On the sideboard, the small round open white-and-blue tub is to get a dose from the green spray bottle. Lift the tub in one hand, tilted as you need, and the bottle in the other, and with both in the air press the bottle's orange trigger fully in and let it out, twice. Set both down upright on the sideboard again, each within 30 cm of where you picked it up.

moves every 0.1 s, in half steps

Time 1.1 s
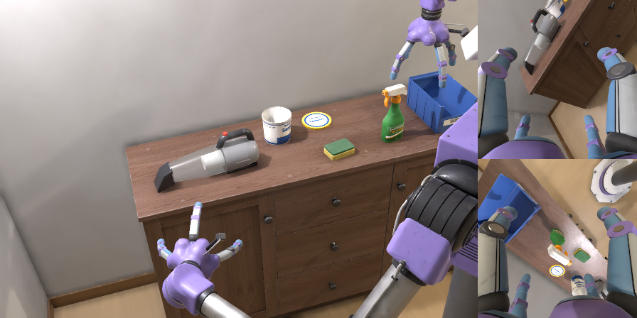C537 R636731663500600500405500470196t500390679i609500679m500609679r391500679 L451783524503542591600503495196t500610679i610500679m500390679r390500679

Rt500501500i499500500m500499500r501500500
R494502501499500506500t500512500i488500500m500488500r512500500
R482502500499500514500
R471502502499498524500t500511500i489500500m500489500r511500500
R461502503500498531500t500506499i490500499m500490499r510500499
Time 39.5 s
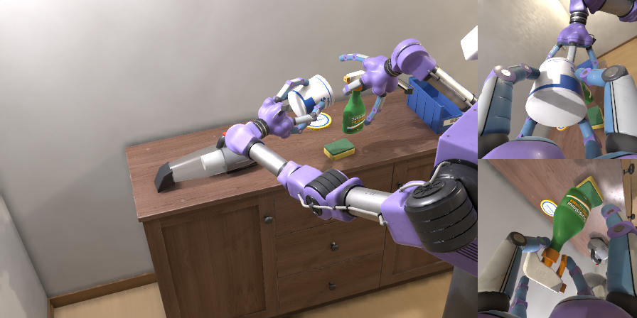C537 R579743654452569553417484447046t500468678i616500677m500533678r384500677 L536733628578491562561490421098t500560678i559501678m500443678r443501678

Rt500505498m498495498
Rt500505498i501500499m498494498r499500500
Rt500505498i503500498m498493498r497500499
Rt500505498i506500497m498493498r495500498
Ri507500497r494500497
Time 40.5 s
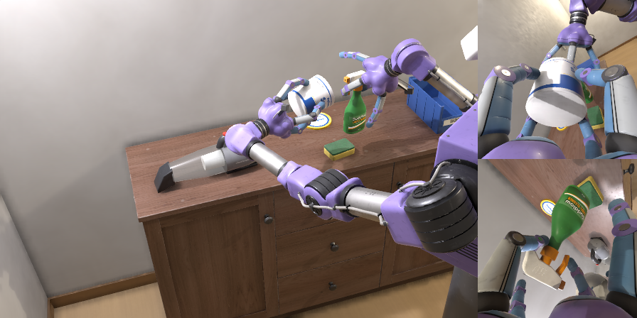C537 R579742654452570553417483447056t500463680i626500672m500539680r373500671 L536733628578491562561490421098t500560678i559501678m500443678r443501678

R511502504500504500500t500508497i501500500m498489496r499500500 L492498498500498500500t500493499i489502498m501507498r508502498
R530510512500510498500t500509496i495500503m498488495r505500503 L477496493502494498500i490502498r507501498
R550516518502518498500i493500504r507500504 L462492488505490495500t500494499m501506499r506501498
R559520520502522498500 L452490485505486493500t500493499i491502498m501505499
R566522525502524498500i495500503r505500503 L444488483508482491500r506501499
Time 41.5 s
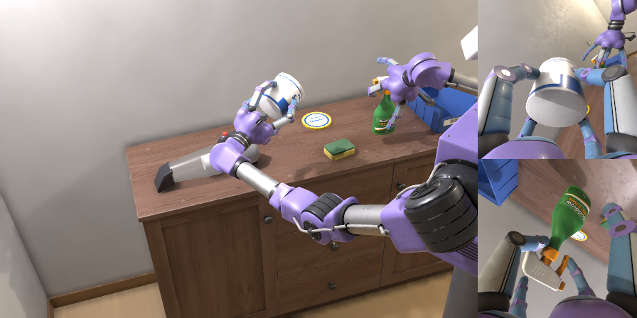C537 R609756666477569569403487481053t500464679i617500676m500537679r383500676 L511728621559477577577490437098t500560679i559501678m500442678r442501678

R542536516500516498500 L436488481508480491500
R530532512500512498500 L436488481508480491500
R517528505 L442488485508482491500
R510522502500502498500 L452490486507484493500
R504514499 L463490489507488495500
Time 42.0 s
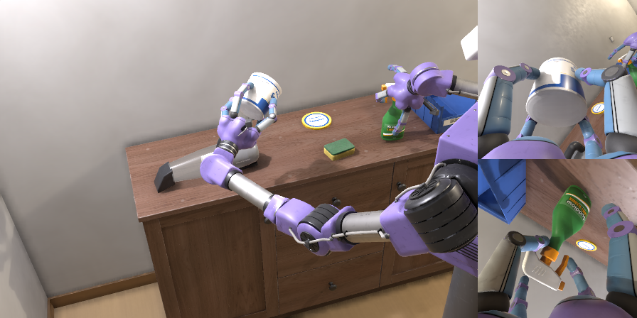C537 R616765669484569571401488489054t500464679i616500677m500537680r384500677 L494724617544467584586488450098t500560679i559501678m500442678r442501678

R500506498 L475496493505492495500
R500502500 L487496495
hold
L498500500500498500500
R500496498502502500500
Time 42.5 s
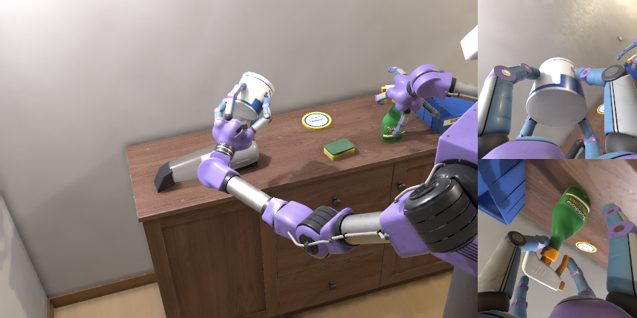C537 R616766669484569571401488489054t500464679i616500677m500537680r384500677 L490723616540465585588487454098t500560679i559501678m500442678r442501678

Ri499500500m499489496r501500500
hold
hold
R500500500t500504499m499493498
Rt500487505i499500501m499513504r501500501
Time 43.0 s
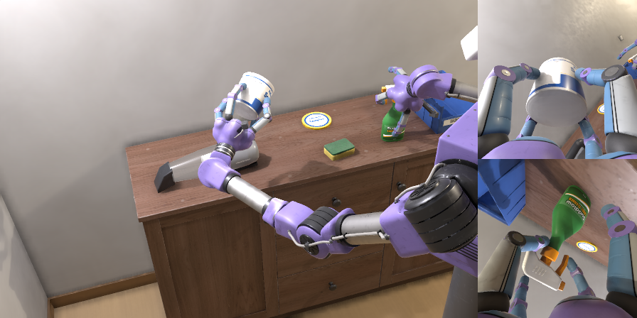C537 R616766669484568571401488490054t500464679i615500677m500537680r385500677 L490724616539465585588487454098t500560679i559501678m500442678r442501678

Rt500459507i497500501m500543506r503500501
Rt500444504i495500502m500554503r505500502
Rt500443496m500558496
Rt500466494m500538493
Rt500482494m500522494
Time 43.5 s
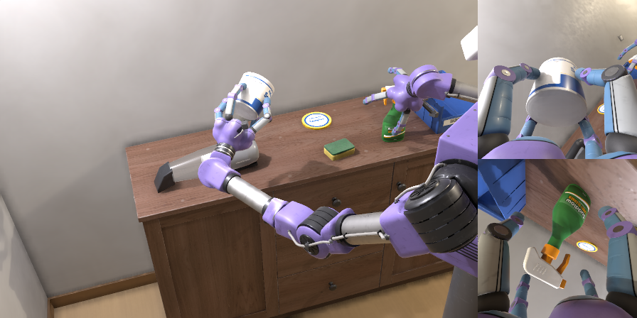C537 R616766669484568571401488490173t500403683i611500679m500595683r389500679 L491724616539465585588487454098t500560679i559501678m500442678r442501678

R500502500t500491497i499500500r501500500
hold
Rt500496499
Rt500501500
R502492492t500504501i497500501m500497501r503500501
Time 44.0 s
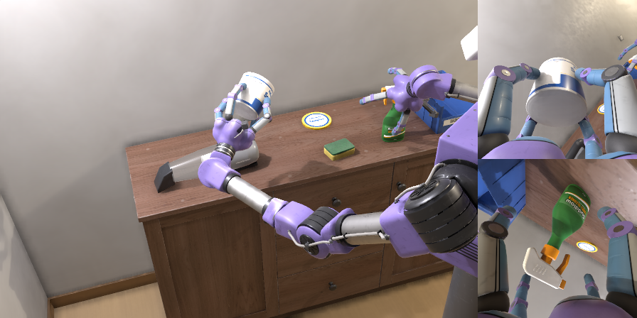C537 R616766669485568571401488490196t500389679i610500679m500609679r390500679 L491724616539465585588487454098t500560679i559501678m500442678r442501678

R506478479t500513504i484500505m500483505r516500505
R508466467t500510500i490500500m500489500r510500500
R507460463498498502500t500509499i491500499m500491499r509500499
R497458463495498503500t500505498i497500497m500497497r503500497
R484458466489498504500t500505499i493500498m500493498r507500498
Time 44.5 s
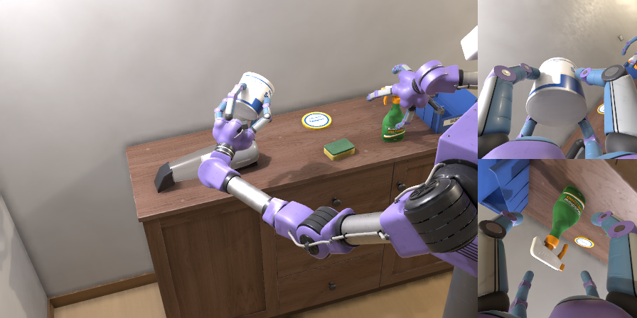C537 R617757661483569571401486490173t500403679i596500680m500596680r404500680 L491723616539465585588487454098t500560679i559501678m500442678r442501678

R464456475484498509500t500506499i491500499m500490499r509500499 L500500500
R445452481479498514500t500508500i490500500m500496500r510500500
R432450483476496518500t500508500i495500500m500495500r505500500
R422450483473494521500t500499501i495500501m500494501r505500501
R420450482473494521500t500496500i499500500m500499500r501500500
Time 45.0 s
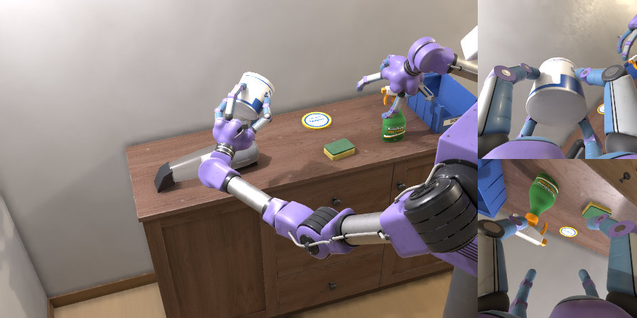C537 R602745655471578555405471491154t500412679i586500679m500586679r414500679 L491723616539464585588487454098t500560679i559501678m500442678r442501678

R416450482473494521500t500501500i499500500m500499500r501500500
R414450481473496523500t500505499
R414452481471496523500t500508500i492500500m500491500r508500500
R414456481471494521500t500502500i500500499m500499500r500500499
R414458481473494521500t500501500i501500500m500501500r499500500
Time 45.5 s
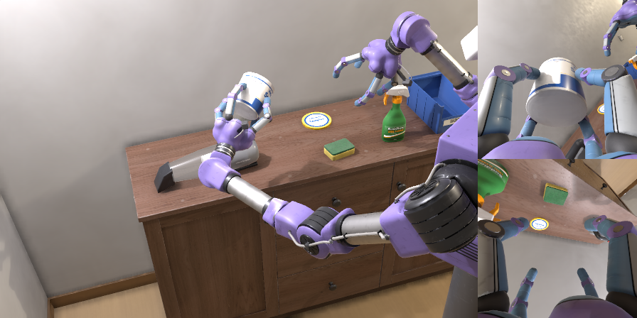C537 R578732649452582531413451497146t500415679i581500679m500581679r419500679 L491724616539464585588487454098t500560679i559501678m500442678r442501678

R414460481473496523500
R416462482471496523500r498500500
R416466482471496523500
R416470482473494523500
R414472481473494523500
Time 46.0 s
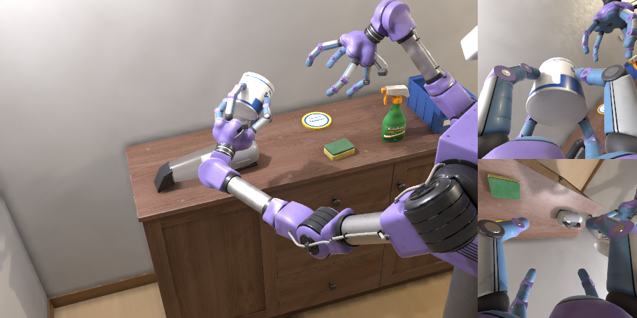C537 R555722642435576507425435509150t500415679i585500679m500585679r415500679 L491723616539464585588487454098t500560679i559501678m500442678r442501678

R414474481471496523500
R416476482471496523500
R416478482473496525500
R416480482473496525500
R416482482471496523500
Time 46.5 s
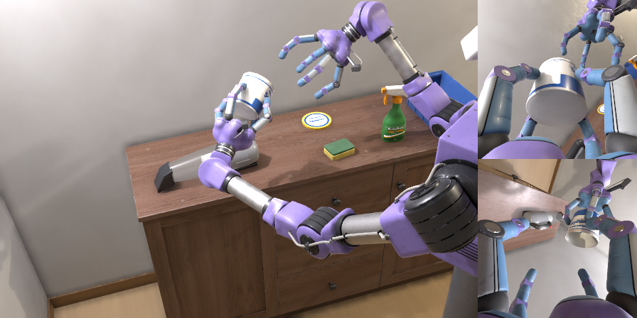C537 R531715636421559485439425525150t500415679i585500679m500585679r415500679 L491723616539464585588487454098t500560679i559501678m500442678r442501678

R418484482471496523500
R426488483475496522500
R441492487480498519500
R459494492488500512500
R476496495493500507500
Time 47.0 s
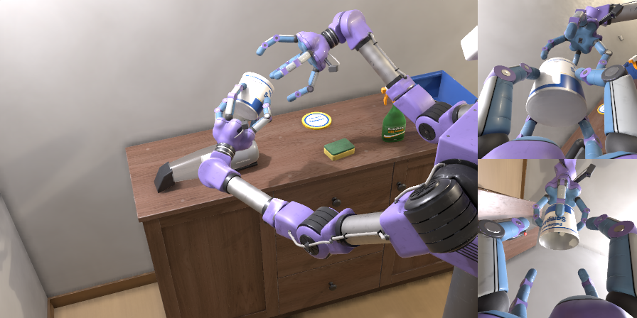C537 R513711632414541471450423539150t500415679i585500679m500585679r415500679 L491724616539464585588487454098t500560679i559501678m500442678r442501678

R490500500
hold
hold
R490508490500502502500
R475514481
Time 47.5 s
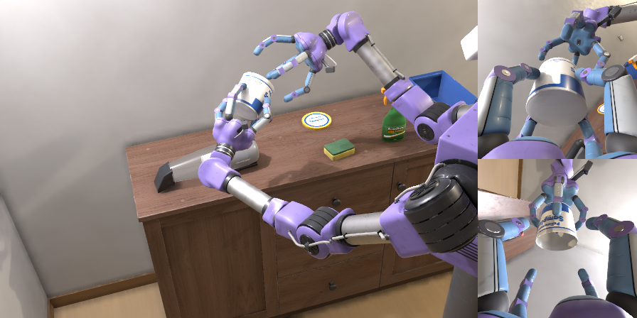C537 R510711631413539470452422540150t500415679i585500679m500585679r415500679 L491724616539465585588487454098t500560679i559501678m500442678r442501678

R465522473
R459524472
R459524472502502502500
R462522474t500507500i495500500m500495500r506500500 Lm501504500r504500500
R469518480t500513500i489500500m500488500r512500500
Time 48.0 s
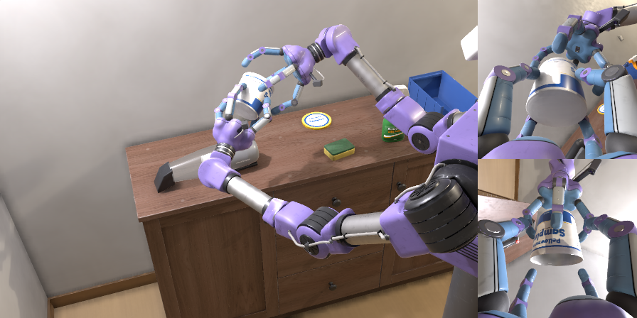C537 R500717624412538471453422540148t500416679i584500679m500584679r416500679 L491724616539464585588487454098t500560679i559501678m500442678r442501678

R474512485i489500500r512500500
R483508491i489500500m500488500r512500500
R493504495t500503500i488500500m500488500r512500500
R498502500t500503500i488500500m500488500r512500500
Rt500509500i488500500m500494500r499500500
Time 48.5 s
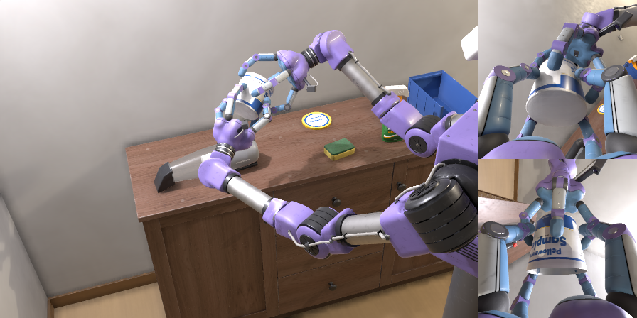C537 R496719621412538472453422540121t500428679i569500679m500569679r430500679 L491723616539464585588487454099t500560679i559501678m500442679r442501678

Rt500511500i488500500m500502500
Rt500512500i489500500
Rt500501499i498500499m500496499r505501499
Rt500503499i494499498m500487498r512500499
Rt500506498i489498497m500481497r517500498
Rt500508499i486499497r517501498
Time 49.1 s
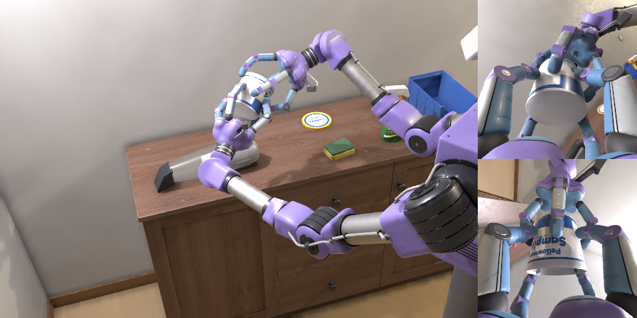C537 R496719621412538471453422540111t500435679i560500679m501566678r431499679 L491724616540465585588487454099t500560679i559501678m500442679r442500679

Rm499485498 Lt500495499i493501499r504501499
Rm498485498r515502498 Lt500498500i498500500m500501500r501500500
Lt500501500i501500500m500499500r499500500
Lt500503500i503500500m500497500r497500500
Lt500505500i505500500m500495500r495500500
Lt500507500i507500500m500492500r491500500
Lt500505500i505500500r493500500
hold
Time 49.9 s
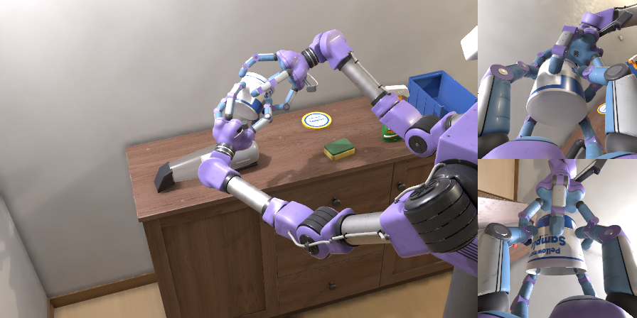C537 R496719621412538472453422540111t500436679i560500679m501566678r431499679 L491723616539464585588487454113t500567679i566501679m500434679r434500679

L500502498t500505500i506499500m500494500r494500500
L494506489t500516500i517499500m500483500r483500500
L488510477t500516500i517500500m500483500r483500500
L481518464t500512500i513500500
R502502502500500498500i487501497m497486498 L475524452
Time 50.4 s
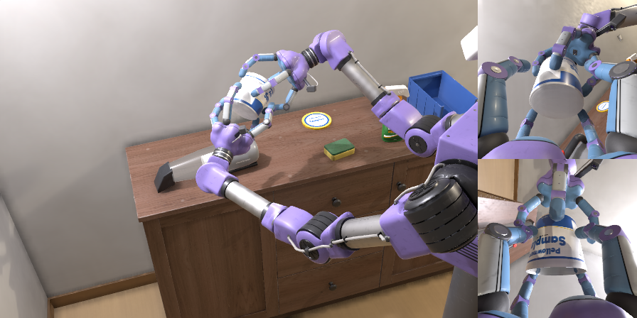C537 R496719621412538472453422540111t500436679i560500679m501566678r431499679 L488726611539465585588487454147t500583679i583500679m500417679r417500679

R507510516505502493500 L469528441
R512518533512504488500 L464532432
R517526550519504485500 L461534427
R521534559524506482500 L461536427
R524542566527508479500 L464532434
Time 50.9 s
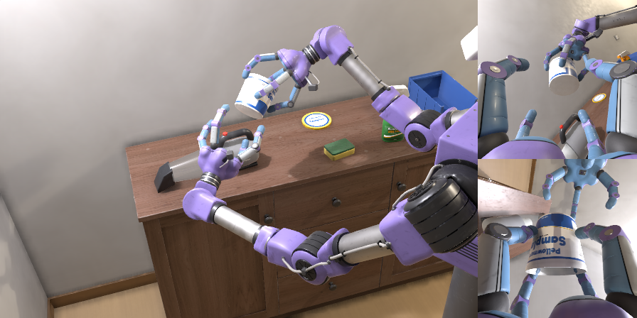C537 R500726632416551480445422532111t500436679i559500679m500566678r431499679 L479734593539465585588487454149t500585679i584500679m500416679r416500679

R525546570529508477500 L470528443
R527550572529508475500 L479520459
R527554570529508475500 L487512475
R525558570531508478500 L494506489
R523564570531508477500i487500497m497485498r515503498
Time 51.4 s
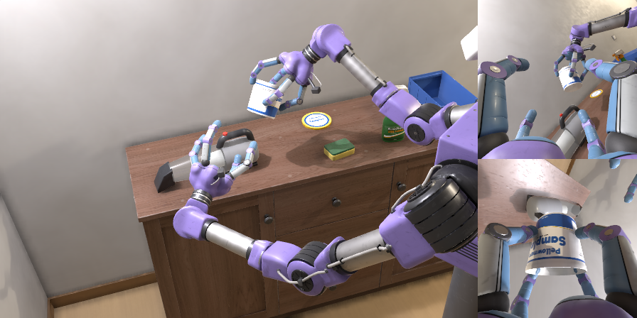C537 R507738649427568499432428517111t500436679i559500679m500566678r431499679 L473739583539465585588487454149t500585679i584500679m500416679r416500679

R523570568529510477500
R523572568529510477500
R524576566529508477500
R524578566529508479500
R522580563529508479500
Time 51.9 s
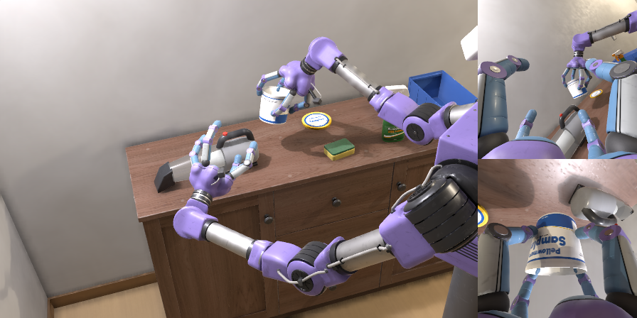C537 R514758669443579522419441504111t500436679i559500679m500566678r431499679 L474739583539465585588487454149t500585679i584500679m500416679r416500679

R521582561529508479500
R518580554526508483500
R517580546521508484500
R514574533516506489500
R506564522512504492500
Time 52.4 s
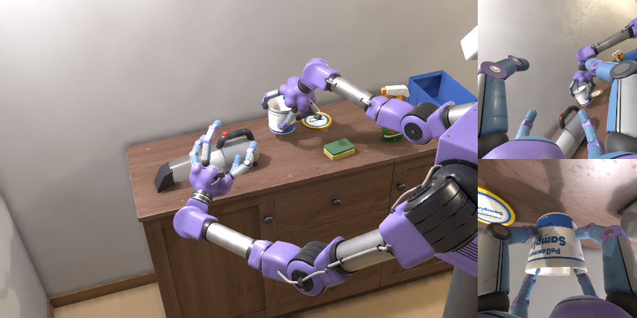C537 R520781685459580543410456498111t500436679i559500679m500566678r431499679 L474739583539465585588487454149t500585679i584500679m500416679r416500679

R502550511i488499497r515504498
R500534502
R500522498
R500512498
hold
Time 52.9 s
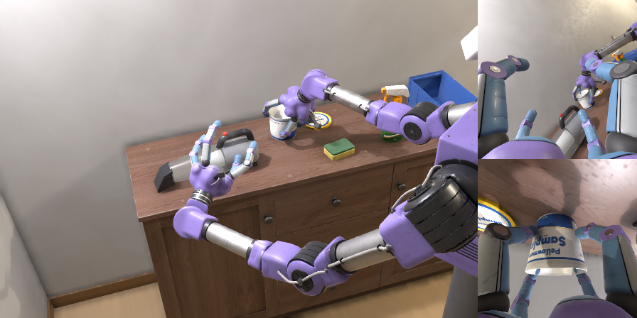C537 R520790687461580546410457498111t500436679i559500678m500566678r431499679 L474739583539464585588487454149t500585679i584500679m500416679r416500679

hold
Rt500504499i494500499m498492499r507502499
Rt500499500i500499500m500499500r501500500
Rt500498500i502500500m500502500r498500500
R498504500t500496500i504500500m500504500r496500500
Rt500494500i511500500m500505500r496500500
Rr496501500
Rt500498500m500501500r499501500
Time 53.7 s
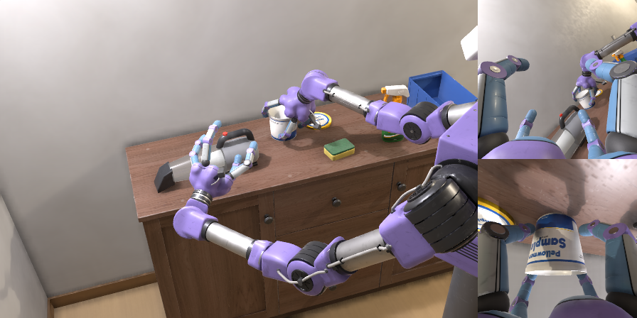C537 R520790687461580546410457498123t500429679i569500678m500572679r425500679 L474739583539465585588487454149t500585679i584500679m500416679r416500679

Ri503500500r503501500
R503492496t500488500i513500500m500511500r492500500
R508478491t500484500i517500500m500516500r487500500
R513460486
R518444479t500493500
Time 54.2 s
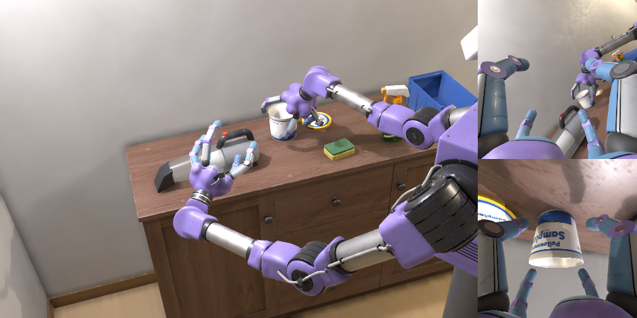C537 R522784685461580546410457498152t500414679i586500679m500586679r414500679 L474739583539465585588487454149t500585679i584500679m500416679r416500679

R521428474
R526418470
R526416470
R524422472
R519438477
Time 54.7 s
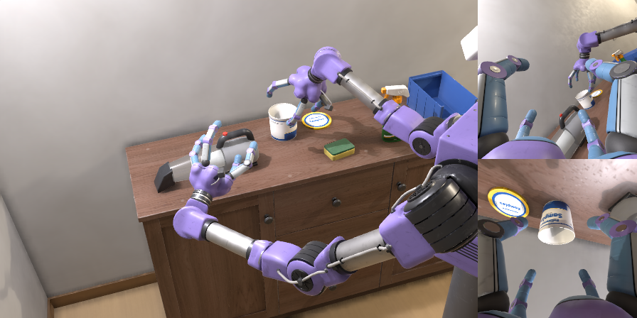C537 R529763677461579546410457497155t500413679i587500678m500587679r413500679 L474739583540464585588487454149t500585679i584500679m500416679r416500679

R513458486
R507478493
hold
hold
hold
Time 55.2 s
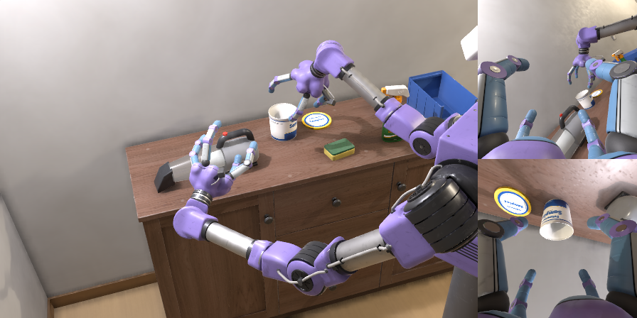C537 R530759675461580546410457498155t500413679i587500678m500587679r413500679 L474739583539465585588487454149t500585679i584500679m500416679r416500679

R500500500
hold
hold
hold
hold
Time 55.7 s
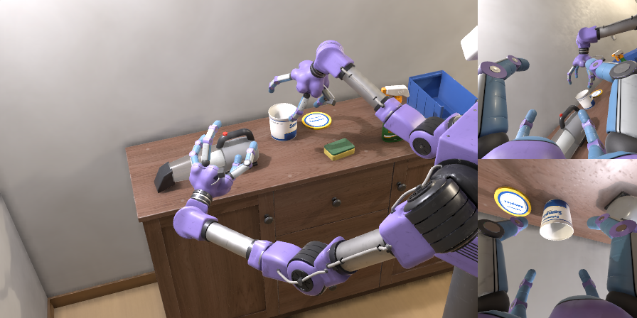C537 R530759675461580546410457498155t500413679i587500678m500587679r413500679 L474739583539465585588487454149t500585679i584500679m500416679r416500679

done
